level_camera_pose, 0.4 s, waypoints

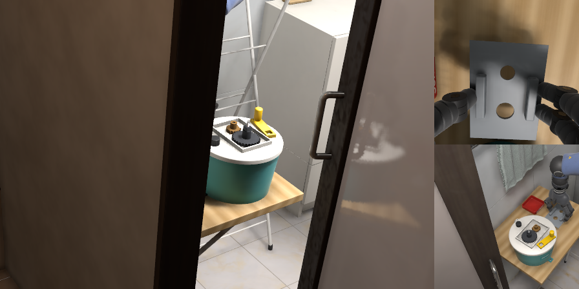R 19 1006 1841, 0 100 0, 80 0 60, 74, tips 0 -49 176, 15 48 178, -15 48 178. Base. Camera 1083, 5 50 86, 100 -10 0
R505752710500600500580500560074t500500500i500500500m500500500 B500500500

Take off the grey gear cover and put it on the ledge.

R505765710499600500580501560060t500515498i500485498m500487499
